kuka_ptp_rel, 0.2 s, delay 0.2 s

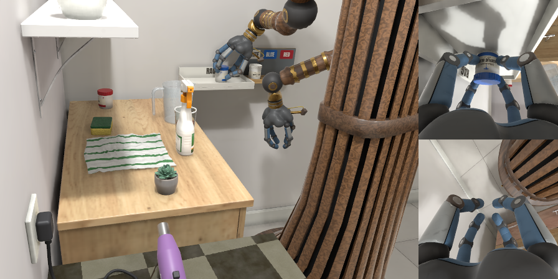R joints -88 -4 39 64 -8 -76 -35, 332 -75 689, -4 -30 -95, 6 95 -30, 33, tips 0 -27 179, 26 0 179, 0 26 179, -26 0 179. L joints -66 22 46 71 -50 -84 45, 639 42 940, 27 49 -83, -88 -22 -42, 59, tips 0 37 179, 39 0 180, -1 -42 180, -37 0 180. Torso joints 664. Base. Camera -726 1014 1319, 76 -51 -39, -54 -84 6

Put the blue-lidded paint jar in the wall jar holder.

R: GRIP(33.3)
L: PTP_REL {A1 -0.13, A2 -0.11, A3 -0.04, A4 0.72, A5 0.13, A6 -0.49, A7 -0.38}
L: GRIP(40.6)
L: SET_thumb({thumb_x 0.0, thumb_y -7.4, thumb_z -3.3})
L: SET_index({index_x -10.5, index_y -0.2, index_z -5.7})
L: SET_middle({middle_x 0.6, middle_y 10.0, middle_z -4.9})
L: SET_ring({ring_x 9.3, ring_y -0.6, ring_z -5.0})
